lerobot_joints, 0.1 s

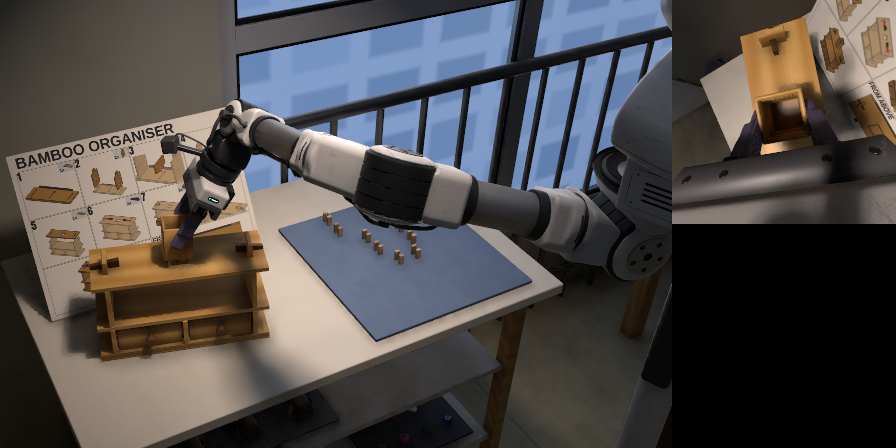R joints -53 110 109 81 100 70 -82, 882 253 210, 31 44 -84, 78 -63 -4, 47. Torso joints 621. Base. Camera -19 1070 1081, 47 -67 -58, -80 -60 3
{"j1.pos": -53.1, "j2.pos": 110.0, "j3.pos": 109.0, "j4.pos": 80.9, "j5.pos": 100.3, "j6.pos": 70.5, "j7.pos": -82.1, "grip.pos": 43, "t1.pos": 621.3, "forward.pos": 0.0, "left.pos": 0.0, "turn_left.pos": 0.0}

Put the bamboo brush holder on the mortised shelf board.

{"j1.pos": -52.0, "j2.pos": 109.9, "j3.pos": 110.2, "j4.pos": 81.0, "j5.pos": 101.7, "j6.pos": 71.1, "j7.pos": -83.0, "grip.pos": 34, "t1.pos": 621.3, "forward.pos": 0.0, "left.pos": 0.2, "turn_left.pos": 0.0}
